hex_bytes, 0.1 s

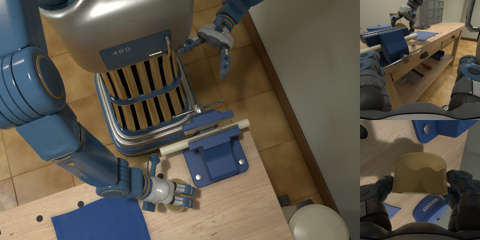R -14 911 33, 58 80 -15, 81 -59 -7, 71, tips 0 -47 116, 15 46 117, -15 46 117. L 71 905 415, -48 0 -88, -88 0 48, 115, tips 0 72 116, 16 -70 117, -15 -70 117. Camera 1007, 1 97 25, 100 -1 0

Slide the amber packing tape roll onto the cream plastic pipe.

8437747997DC85393D81E800800800800800800800800800800800800800800800000800800800800800800800800800
